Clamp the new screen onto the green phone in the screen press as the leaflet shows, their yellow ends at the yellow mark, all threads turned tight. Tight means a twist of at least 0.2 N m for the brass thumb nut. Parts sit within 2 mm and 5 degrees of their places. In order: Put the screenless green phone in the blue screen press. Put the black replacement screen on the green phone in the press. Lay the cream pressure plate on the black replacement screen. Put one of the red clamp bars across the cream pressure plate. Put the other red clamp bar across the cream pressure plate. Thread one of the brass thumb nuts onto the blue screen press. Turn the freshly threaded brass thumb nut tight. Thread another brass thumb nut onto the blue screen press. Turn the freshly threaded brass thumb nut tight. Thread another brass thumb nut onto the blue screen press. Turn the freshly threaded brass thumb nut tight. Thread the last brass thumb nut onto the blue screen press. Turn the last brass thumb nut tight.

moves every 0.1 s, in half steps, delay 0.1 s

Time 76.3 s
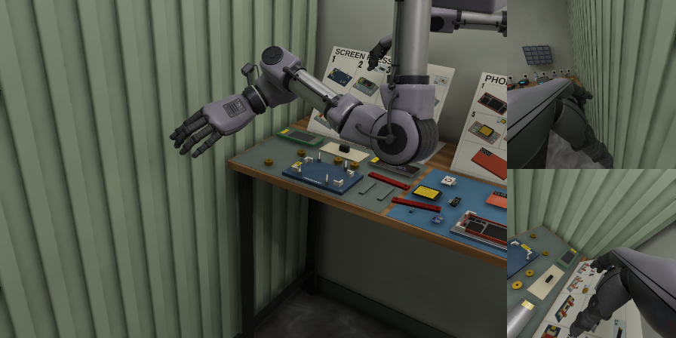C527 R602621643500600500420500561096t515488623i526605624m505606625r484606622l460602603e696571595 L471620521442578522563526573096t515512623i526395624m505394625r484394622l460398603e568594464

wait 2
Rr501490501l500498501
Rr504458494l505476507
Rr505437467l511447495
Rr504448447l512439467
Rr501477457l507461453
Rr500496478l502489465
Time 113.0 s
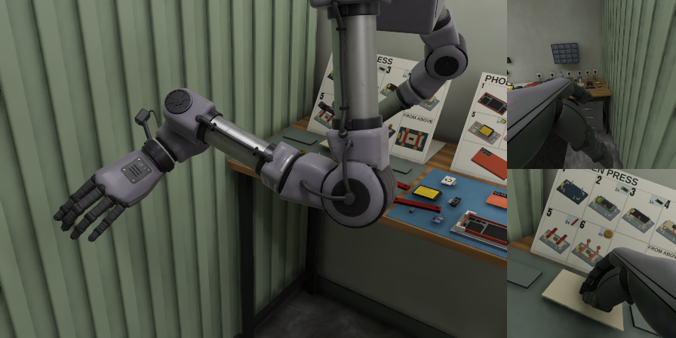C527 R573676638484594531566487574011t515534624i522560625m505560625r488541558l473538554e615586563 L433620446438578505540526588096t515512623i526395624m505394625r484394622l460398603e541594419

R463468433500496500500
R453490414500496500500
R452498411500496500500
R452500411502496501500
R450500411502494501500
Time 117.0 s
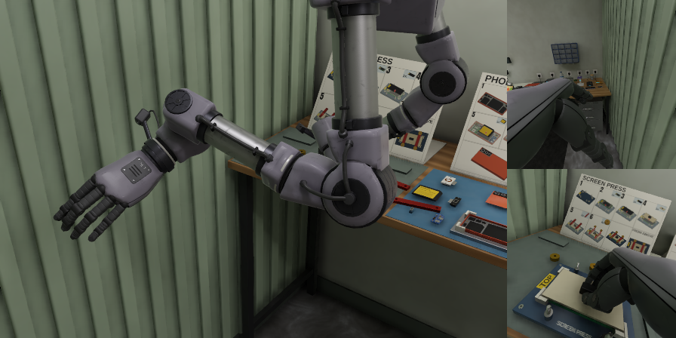C527 R552676599479593531561487578015t515532624i522562626m505562625r488543555l472541550e605591532 L433620446438578505540526588096t515512623i526395624m505394625r484394622l460398603e541594419

R538448492490504483500t500493500i501506500m500506500r500498506l501498505
R557460487486508477500t500495500r500497507l501497506
R575474481490510477500m500502500r500498506l501498506
R590486476498510478500r500499505l500499504
R599496474504510480500t500499500m500501500r500500503l500500503
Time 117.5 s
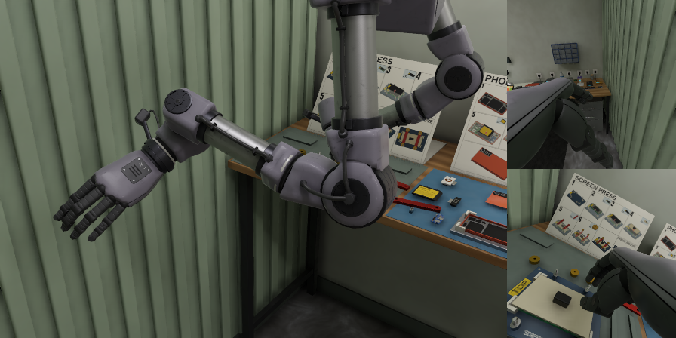C527 R564665596495597523563485576028t515525624i522569626m505568625r489540563l473537556e613586528 L433620446438578505540526588096t515512623i526395624m505394625r484394622l460398603e541594419

R595502474506508485500
R592508477505508487500
R583514478503508488500
R563516483500508489500
R546516488497506490500r500500501
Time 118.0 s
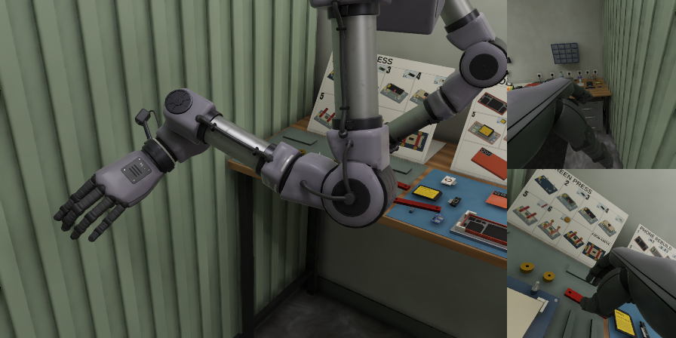C527 R589666590510596527565473571030t515525624i522569626m505569625r489540565l473537559e623579525 L433620446438579505540526588096t515512623i526395624m505394625r484394622l460398603e541594419

R526512495
R512506498
hold
hold
hold
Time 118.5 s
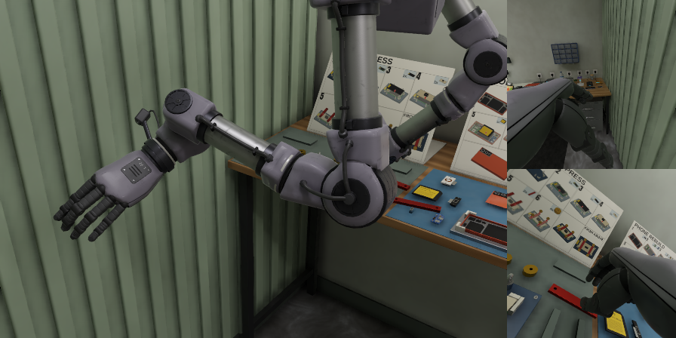C527 R596669588515596525566471569030t515524624i522569626m505569625r489540566l473537559e624578526 L433620446438578505540526588096t515512623i526395624m505394625r484394622l460398603e541594419

R502510505490500504500t500503500i500496500m500496500
R506518511482500508500t500505500i499494500m500495500
R510524519475500509500m500495500
R510528519471502512500t500504500i500495500m500495500
R508528518471502512500t500504500m500496500
R507524514474500511500
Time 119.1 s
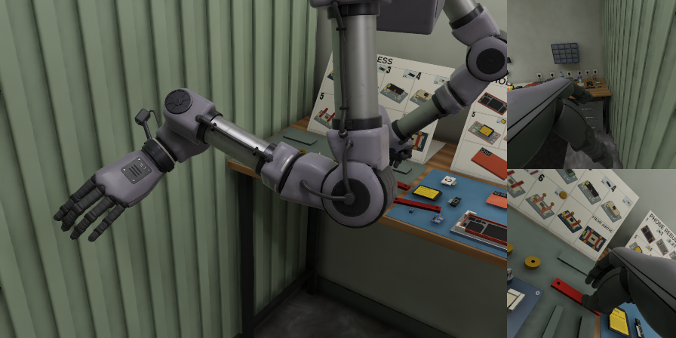C527 R597674591508599509568488572019t515529624i522563626m505564625r489540566l473537559e627577533 L433620446438578505540526588096t515512623i526395624m505394625r484394622l460398603e541594419

R506526507484500507500t500504499i500497499m500498499r500500499
R504530502t500500501i500499500m500499500
R501526498t500501500i500499500m500499500
R498516499t501506498i500497499m500497499r500500499l500500499
R502508501t500501500i500501500m500501500r500500501l500500501
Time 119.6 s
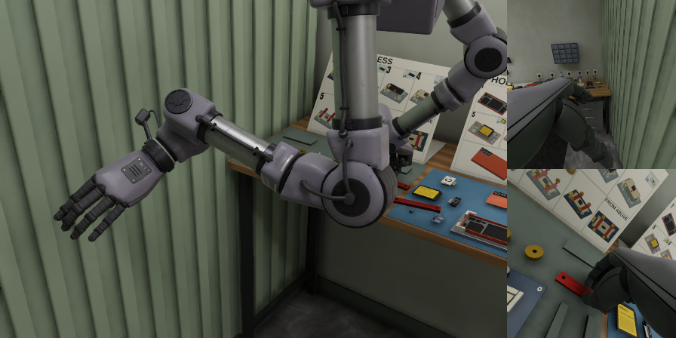C527 R598681592503600497569500573013t515532625i522560625m505560625r489540566l473537559e628578539 L433620446438578505540526588096t515512623i526395624m505394625r484394622l460398603e541594419

Rm500501500r500500501l500500501
Rt499497501
Rt500497501
Rt500497501l500500499
Rt500496501
Rt500500501i500498500m500499501
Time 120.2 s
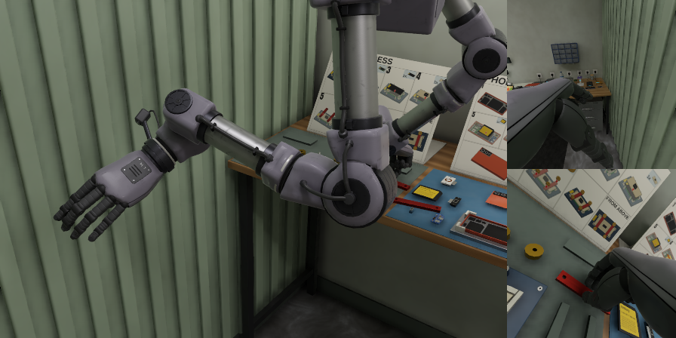C527 R598682592503600497569500573011t515535624i522561625m505560625r489540566l473537560e627579539 L433620446438578505540526588096t515512623i526395624m505394625r484394622l460398603e541594419

Rt500504500i500495500m500496500
Rt500505500m500495500
Rt500506500i499494500m500494500
Rt500506500i499494500m500499500
Rt500503499i500497499m500499499
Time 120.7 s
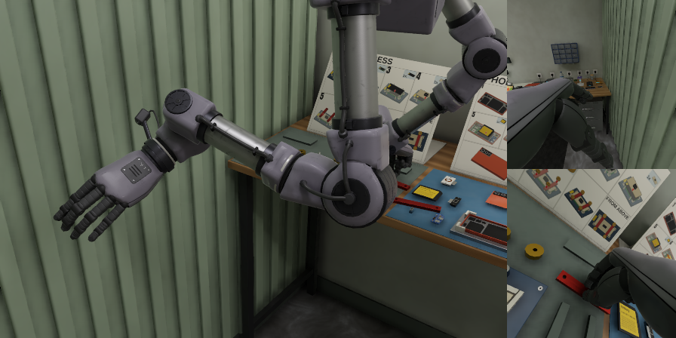C527 R598682592503600497569500573005t515537625i521556626m505557626r489540566l473537559e627579539 L433620446438578505540526588096t515512623i526395624m505394625r484394622l460398603e541594419

Rt501508497i500498498m500496498r500500499
Rt501513495i500496497m500493497r500500497l500500498
R501502498t502517493i500494497m500492496
Rt502516494r500500497l500500497
Rr500500497
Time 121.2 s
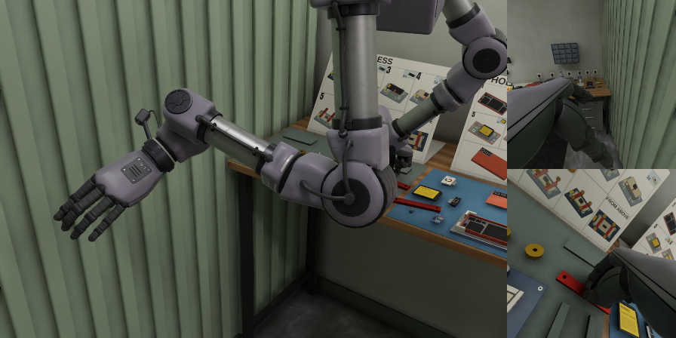C527 R598682592503600497569500573004t515537625i521554625m505557626r489540564l473537558e627579539 L433620446438578505540526588096t515512623i526395624m505394625r484394622l460398603e541594419

Rr500500497l500500498
Rr500500497l500500498
hold
Rr500501497l500501498
hold
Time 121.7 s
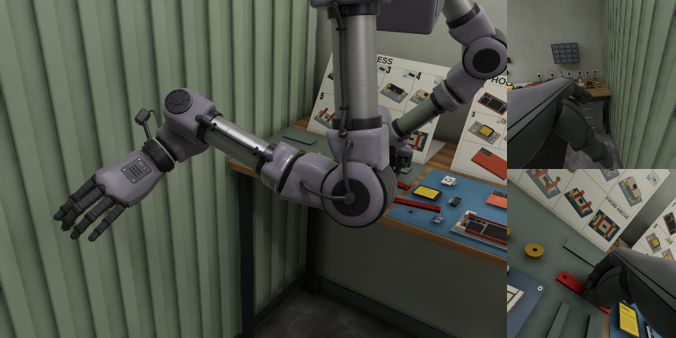C527 R598682592503600497569500573004t515537625i521554625m505557626r489540559l473537554e627579539 L433620446438578505540526588096t515512623i526395624m505394625r484394622l460398603e541594419

R500500500r500501498l500501498
R500494500
R500472500r500501499l500501498
R498448499503498499500
R493428501504492500500
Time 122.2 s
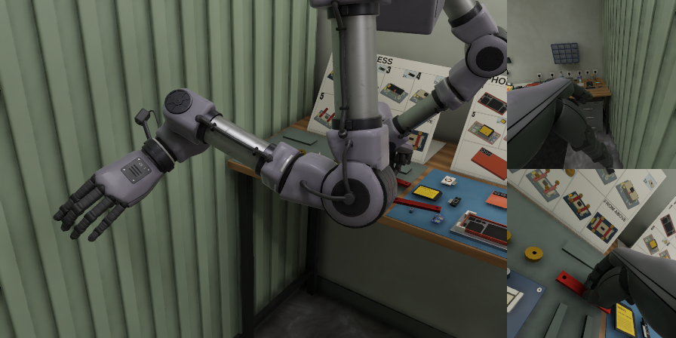C527 R598678592503600497569500573004t515537625i521554625m505557626r488542557l473539552e628578539 L433620446438578505540526588096t515512623i526395624m505394625r484394622l460398603e541594419

R481422505504484502500r500501499l500501499
R468444511502472501500
R459478511500464500500
R452496511498462499500
R454500512498462499500
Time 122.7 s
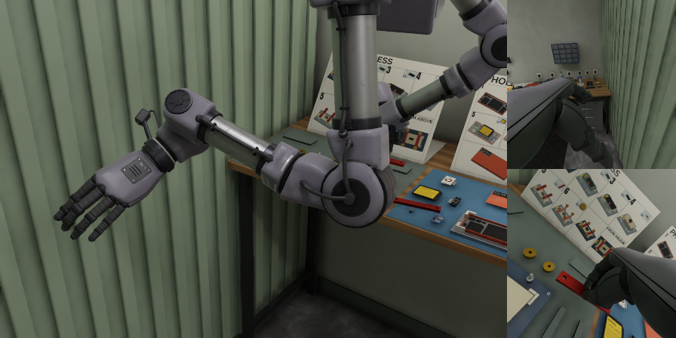C527 R591665594504600499551499586004t515537625i521554625m505557626r488543556l472540550e634572537 L433620446438578505540526588096t515512623i526395624m505394625r484394622l460398603e541594419

R453500513500460500500
R454500512500460500500
R454500512497460501500
R454500512497462501500
R456498512499462502500
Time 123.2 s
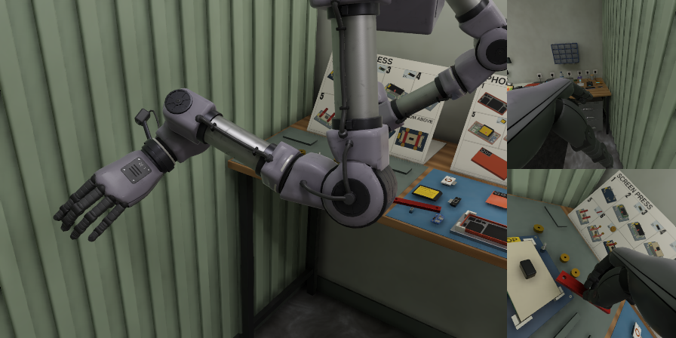C527 R579665597505600499517500599004t515537625i521554625m505557626r488543556l472540550e633574538 L433620446438578505540526588096t515512623i526395624m505394625r484394622l460398603e541594419

R454498512500462500500
R456500512498462499500
R454500512497460501500
R454500512499462502500
R454500512499462502500
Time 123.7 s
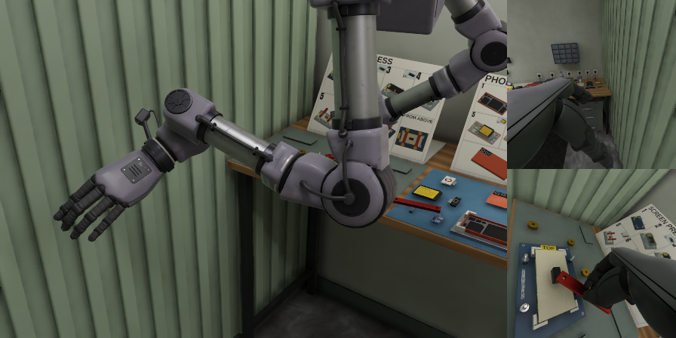C527 R567665600505600500482501598004t515537625i521554625m505557626r488543556l472540550e631576542 L433620446438578505540526588096t515512623i526395624m505394625r484394622l460398603e541594419

R454500512499460502500
R456498512500460500500
R456498512500462500500
R454500512499462502500
R454500512499462502500
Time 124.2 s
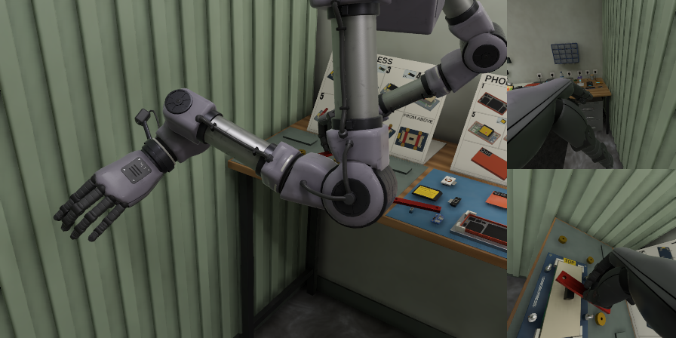C527 R554665603504600501448501586004t515537625i521554625m505557626r488543556l472540550e629578548 L433620446438578505540526588096t515512623i526395624m505394625r484394622l460398603e541594419

R457500510500462500500
R457500510500464500500
R463502511500468500500
R473510508500476500500
R483516504500486500500
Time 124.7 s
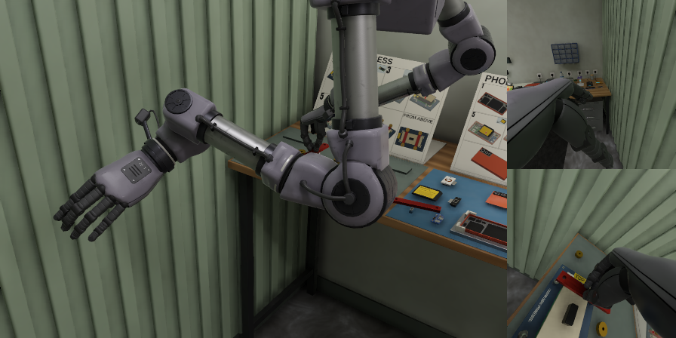C527 R544666606504600503424501565004t515537625i521554625m505557626r488543556l472540550e625581554 L433620446438578505540526588096t515512623i526395624m505394625r484394622l460398603e541594419

R491512501499494502500
R497506501
R500502500500498500500
hold
hold
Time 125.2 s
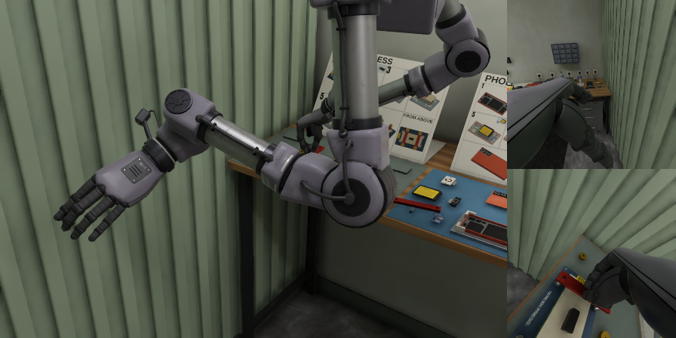C527 R542668606503600503421501561004t515537625i521554625m505557626r488543556l472540550e623583555 L433620446438578505540526588096t515512623i526395624m505394625r484394622l460398603e541594419

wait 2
R500502500500502500500
R501504503501502503500
R499506502500502504500
R500510500
R500512500
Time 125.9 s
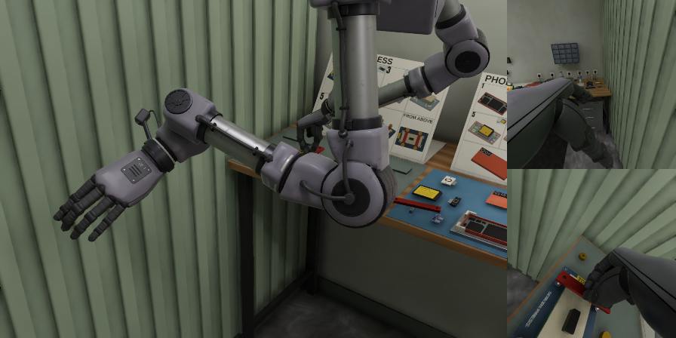C527 R542669606502600503421500562004t515537625i521554625m505557626r488543556l472540550e623583555 L433620446438578505540526588096t515512623i526395624m505394625r484394622l460398603e541594419

R500510500
R499510502
R500510500
R500510500
R500512500
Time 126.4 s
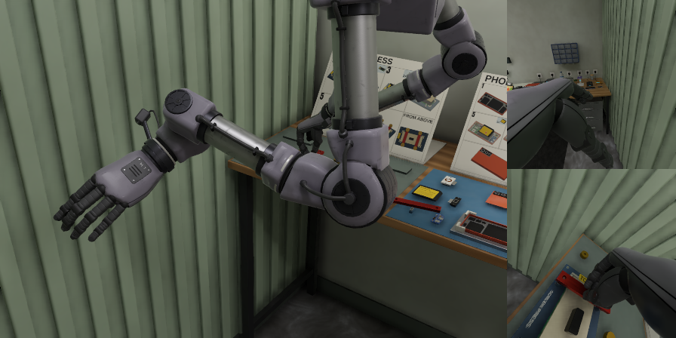C527 R542672606501600503422499562004t515537625i521554625m505557626r488543556l472540550e621584555 L433620446438578505540526588096t515512623i526395624m505394625r484394622l460398603e541594419

R500512500
R500510500
R500510500
R500512500
R500508500
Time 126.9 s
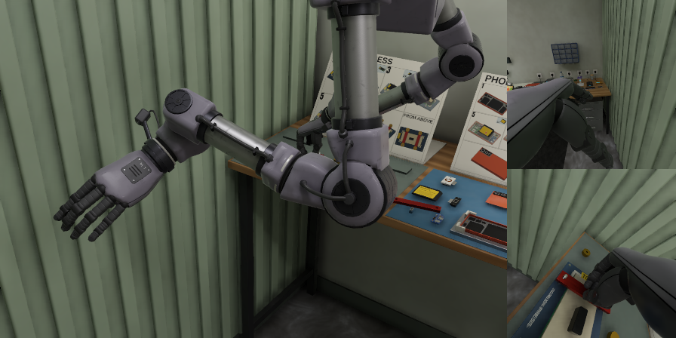C527 R542675606501600503422499562004t515537625i521554625m505557626r488543556l472540550e619585554 L433620446438578505540526588096t515512623i526395624m505394625r484394622l460398603e541594419

R500500500
hold
R500500500
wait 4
Rt501511496i500497499m500495497r500499502l500499502
Rt501502498i500503500m500500499r500499505l500499504
Rt500496500i501507501m500504500r500498509l501497506
Rt501495500i501507501r500498508l501498506
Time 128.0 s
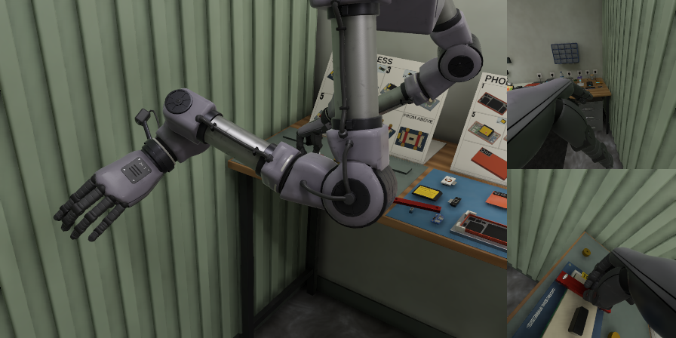C527 R542675606501600503422499562005t515537624i521556625m505558625r488542559l473539553e619585554 L433620446438578505540526588096t515512623i526395624m505394625r484394622l460398603e541594419

Rt500494501m500503500r500499505l500499505
Rt500497500i500502500r500500502
hold
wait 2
R501494498
R505472498502506501500
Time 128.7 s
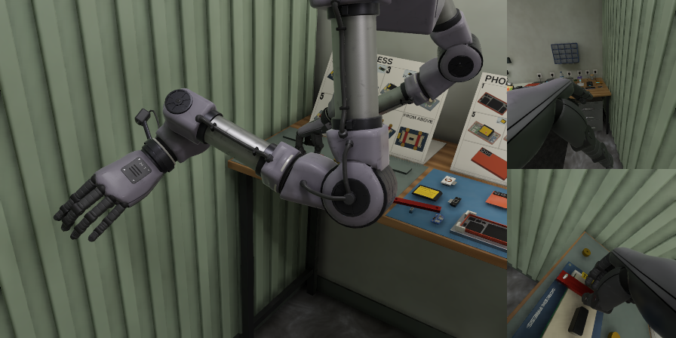C527 R542675606501600503422499562015t515532624i522562625m505561625r489540566l473538559e619585554 L433620446438578505540526588096t515512623i526395624m505394625r484394622l460398603e541594419

R513450495504514500500
R523444490506522500500
R531448487507532503500t500498500i500502500m500502500
R537454485509536504500t500495500i500505500m500506500
R537458483509538504500t500493500i501507500m500507500
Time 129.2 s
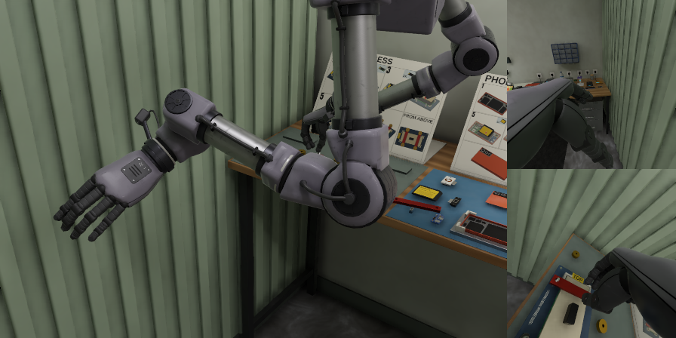C527 R546664605501600507432496573015t515532624i522562625m505562625r489540566l473538559e627580551 L433620446438578505540526588096t515512623i526395624m505394625r484394622l460398603e541594419

R537460483509538504500m500506500
R537458483511538505500
R537458483511536505500
R537458483510538506500
R537458483510538506500
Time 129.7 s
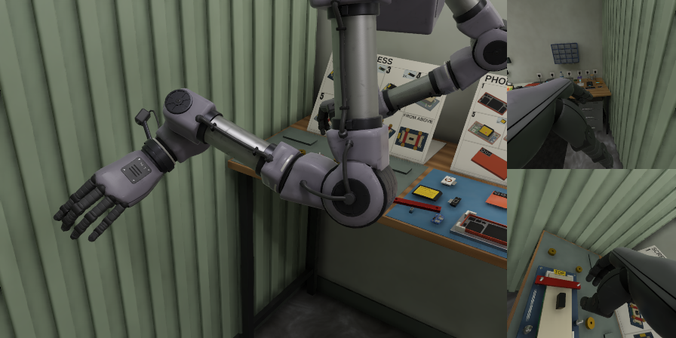C527 R556653601501599515461486591029t515525624i522569625m505569625r489540566l473538559e632574540 L433620446438578505540526588096t515512623i526395624m505394625r484394622l460398603e541594419

R537460485510536508500
R539458484510536508500
R539460484510536508500
R535462484510536508500
R531464487508532507500
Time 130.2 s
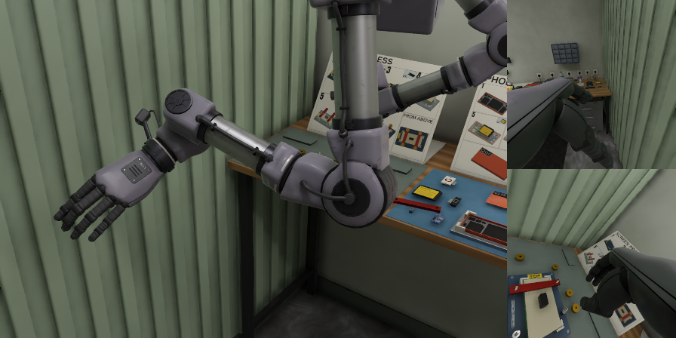C527 R566641597500597524494476597030t515525624i522569625m505570625r489540566l473538559e635569528 L433620446438578505540526588096t515512623i526395624m505394625r484394622l460398603e541594419

R526468489508526507500
R521478491507520505500
R510488496503512503500
R503496499
hold
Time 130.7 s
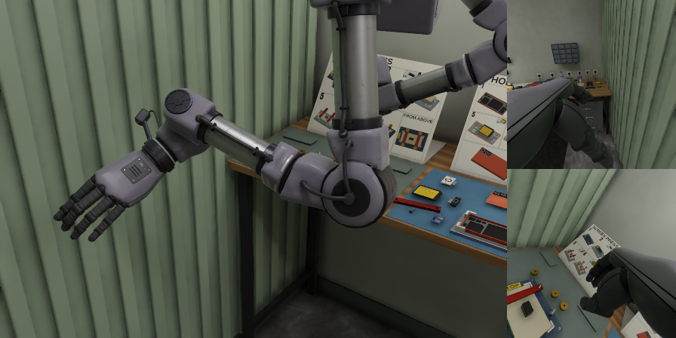C527 R572634594500596529517471594030t515525624i522569625m505570625r489540566l473538559e634565520 L433620446438578505540526588096t515512623i526395624m505394625r484394622l460398603e541594419

hold
hold
hold
B497503496
B488510483
B477521465
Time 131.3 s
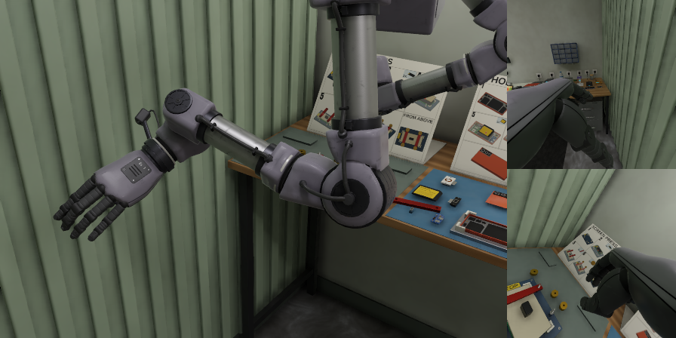C527 R573634594500596529518471594030t515525624i522569625m505570625r489540566l473538559e635565519 L433620447438578506541526588096t515512623i526395624m505394625r484394622l460398603e541594418

B467531449
B460538439
B460539439
B463535444
B470528455
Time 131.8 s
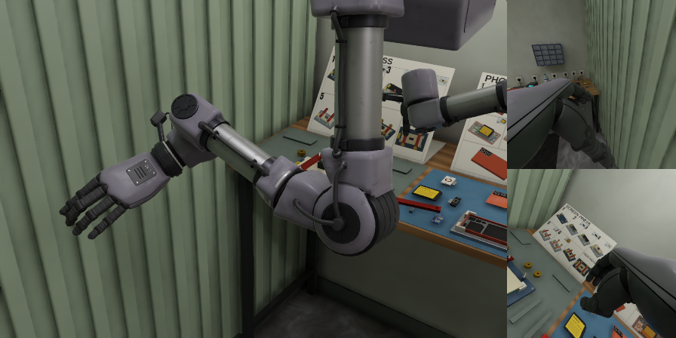C527 R602634566505596528535472589030t515525624i522569625m505570625r489540566l473538559e647565485 L436620449441579517557526578096t515512623i526395624m505394625r484394622l460398603e537594402

B481517471
hold
hold
hold
hold
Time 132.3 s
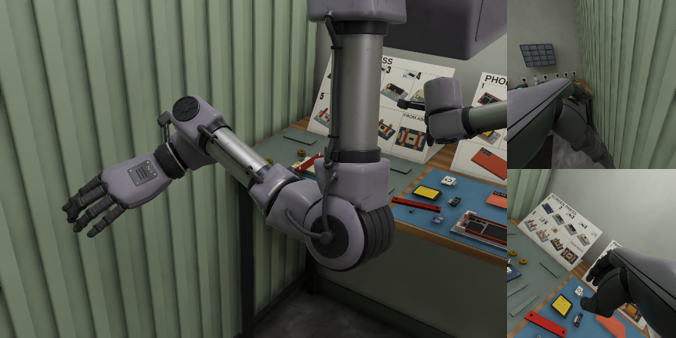C527 R611634555507596528542471586030t515525624i522569625m505570625r489540566l473538559e651565466 L437620450442578522562526574096t515512623i526395624m505394625r484394622l460398603e534594394

hold
hold
R500502500 L500502500
R500512500e500512500 L500512500e500512500
R500528500e500530500 L500528500e500530500
R500544500e500542500 L500544500e502542501
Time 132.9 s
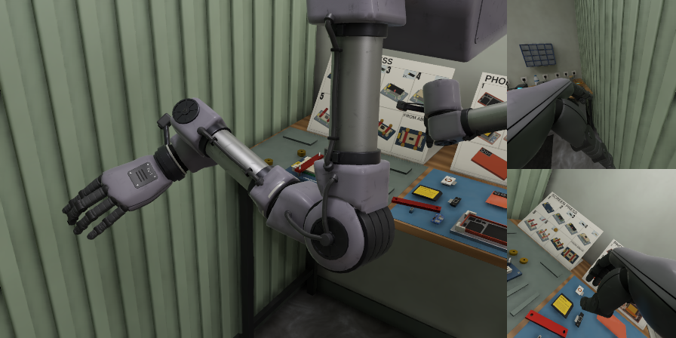C527 R611635555507596528542471586030t515525624i522569625m505570625r489540566l473538559e651566467 L437621450442578522562526574096t515512623i526395624m505394625r484394622l460398603e534595394

R500552500e499546502 L500552500e504544502
R500548500e499544502 L500550500e504542502
R500544500e499544502 L500546500e502542501
R500540500e500542500 L500540500e500542500
R500530500e502538496 L500528500e495540496
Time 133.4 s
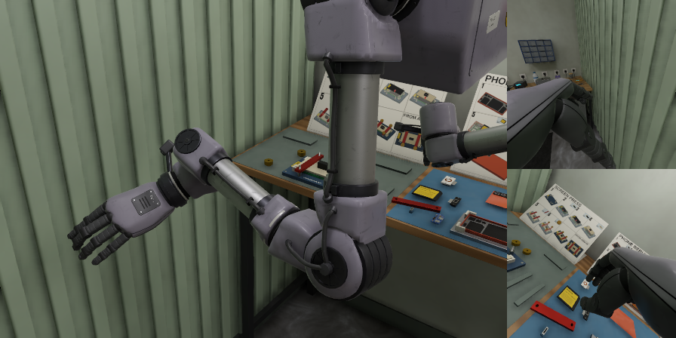C527 R611649555508596528542471586030t515525624i522569625m505570625r489540566l473538559e651578467 L437635450442578522563526574096t515512623i526395624m505394625r484394622l460398603e534606395

Le495524496
hold
hold
hold
hold
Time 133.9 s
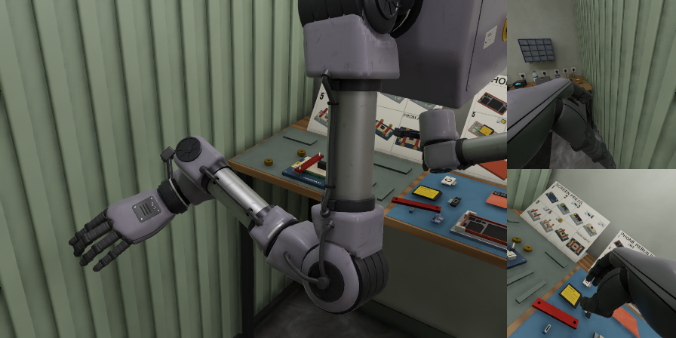C527 R611651555507596528542471586030t515525624i522569625m505570625r489540566l473538559e651583467 L437637450442578522562526574096t515512623i526395624m505394625r484394622l460398603e534611394

R498524499
R497548501
R496562500
R497564501
R498556499
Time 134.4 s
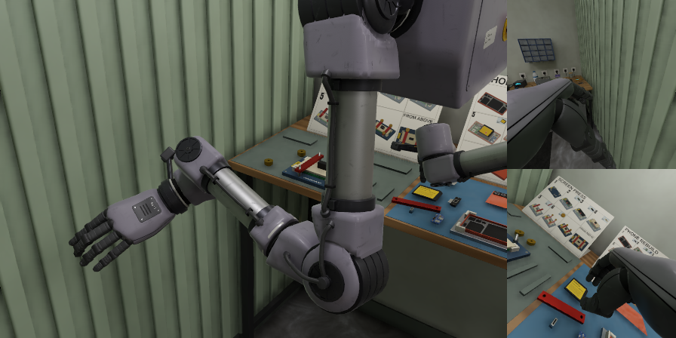C527 R611661555508596528542471586030t515525624i522569625m505570625r489540566l473538559e650586469 L437637450442578522562526574096t515512623i526395624m505394625r484394622l460398603e534611394

R498542499
R498526499499500502500
hold
R500502500
hold
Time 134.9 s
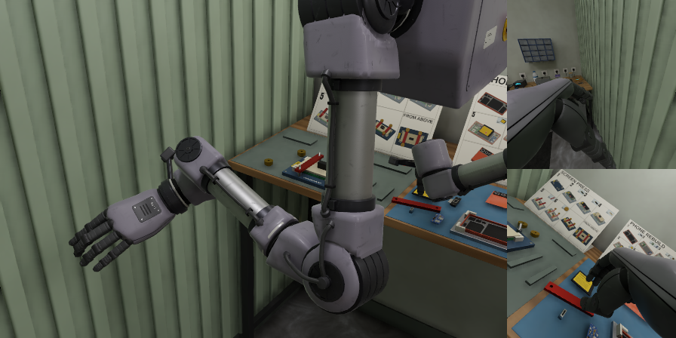C527 R610669555507596528542472586030t515525624i522569625m505570625r489540566l473538559e648590472 L437637450442578522562526574096t515512623i526395624m505394625r484394622l460398603e534611394

hold
R499508508491500501500t500504500i500496500m500497500
R498518516481500503500t500505500i500495500m500495500
R495524524473500502500t500505500i499495500m500495500
R495526522469500502500t500504500i499495500m500495500
R494526521469500502500t500503500m500495500
R494526519473502502500t500499500i500499500m500499500
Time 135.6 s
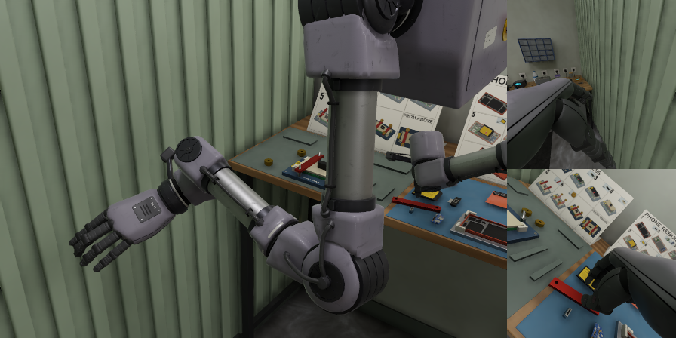C527 R609674558505599511542488590019t515530624i522563626m505564625r489540566l473538559e649593479 L437637450442578522562526574096t515512623i526395624m505394625r484394622l460398603e534611394

R495528511484502502500t500504499i500497499m500498499r500500499
R498528504494500500500t500501500i500499500m500499500r500500501
R503524499i500499500m500499500r500500501
R500516500t501505499i500497499m500497499r500500499l500500499
R500508500t500500501i500501500m500499500r500499500l500500501
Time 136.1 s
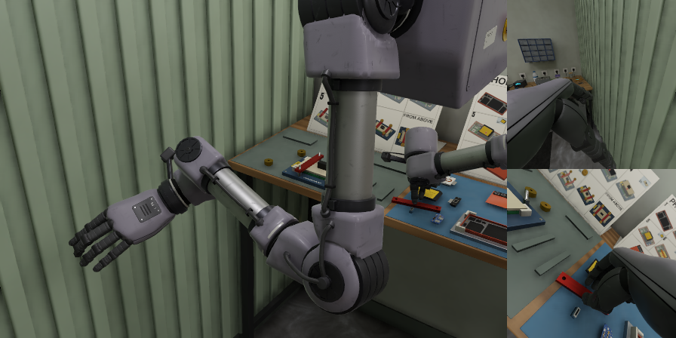C527 R609681560504600498543500590013t515532624i522561625m505561625r489540566l473538559e648597486 L437637450442578522562526574096t515512623i526395624m505394625r484394622l460398603e534611394

Rt500502500i500499500m500499500r500500499l500500501
Rt500498501i500502501m500501501r500500501l500500501
hold
Rt499497500
R501502498
Rt499500500i500497500m500498500
R500502500t500504500i499494500m500495500
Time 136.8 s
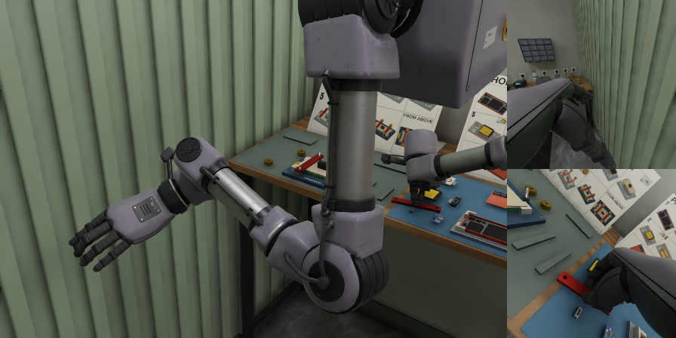C527 R609682560504600498543500590012t515533624i522561626m505560625r489540566l473538560e647597486 L437637450442578522562526574096t515512623i526395624m505394625r484394622l460398603e534611394

Rm500495500
Rt500505500i500499499m500499500
Rt500505500
Rt501503499i500496499m500497499r500500499l500500499
Rt502508497i499493499m500494498r500500497l500500498
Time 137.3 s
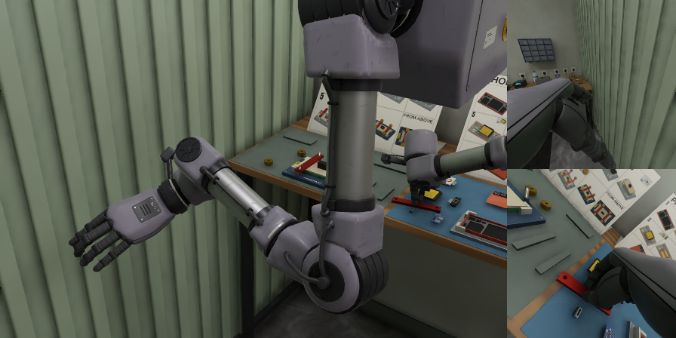C527 R609682560504600498543500590006t514536625i521557625m505557626r489540566l473538560e647597486 L437637450442578522562526574096t515512623i526395624m505394625r484394622l460398603e534611394

Rt502509496i499492498l500500497
Rt502511496m500494497r500500497
R501502498t502512496i500495498m500493497r500500497l500500498
Rt502514496i500494498l500500498
Rt502514495m500493496r500500497l500500498
